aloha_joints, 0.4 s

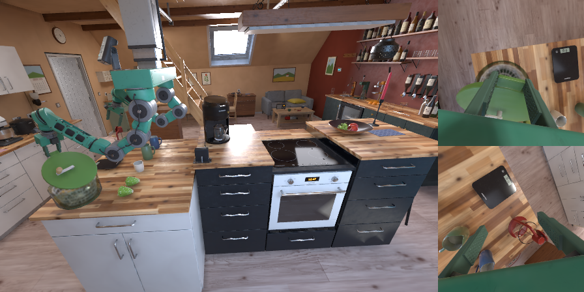R joints 2 -35 87 81 53 -138 158, 461 -251 356, 42 0 -91, 87 -30 40, 104. L joints 2 21 27 84 68 -146 39, 589 218 311, 33 -14 -93, -39 -92 0, 50. Torso joints 554. Base. Camera -381 1175 753, 0 -91 -42, -100 3 -4
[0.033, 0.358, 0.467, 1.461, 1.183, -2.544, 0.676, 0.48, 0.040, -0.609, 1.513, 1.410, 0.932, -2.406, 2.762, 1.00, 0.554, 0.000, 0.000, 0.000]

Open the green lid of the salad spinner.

[0.138, 0.061, 0.805, 1.609, 1.543, -2.845, 0.916, 0.43, 0.039, -0.609, 1.511, 1.413, 0.930, -2.405, 2.761, 1.00, 0.555, 0.000, 0.000, 0.000]
